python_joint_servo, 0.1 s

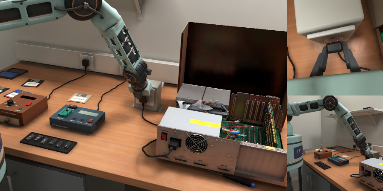R joints 3 74 18 74 57 11 79, 757 184 69, 42 43 -80, 70 -71 -1, 35. Torso joints 296. Camera 184 -870 646, 43 80 -42, 89 -46 4
arm.servo_j([0.049, 1.294, 0.306, 1.299, 1.002, 0.193, 1.375])
arm.gripper.move(0.035)
torso.move(0.296)

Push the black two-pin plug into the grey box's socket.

arm.servo_j([-0.019, 1.314, 0.236, 1.216, 1.002, 0.241, 1.453])
arm.gripper.move(0.000)
